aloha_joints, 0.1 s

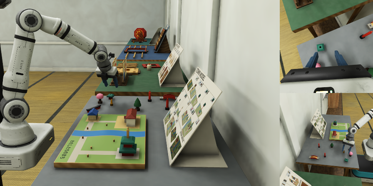R joints -33 9 113 31 36 -59, 461 344 102, 17 47 -86, 95 -32 1, 56. Torso joints 285. Base. Camera 673 -1194 495, -3 96 -28, 100 3 0
[-0.581, 0.164, 1.977, 0.535, 0.636, -1.037, 0.51, 0.285, 0.000, 0.000, 0.000]

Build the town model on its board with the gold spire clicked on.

[-0.652, 0.237, 1.932, 0.559, 0.615, -1.073, 0.51, 0.285, 0.000, 0.000, 0.000]
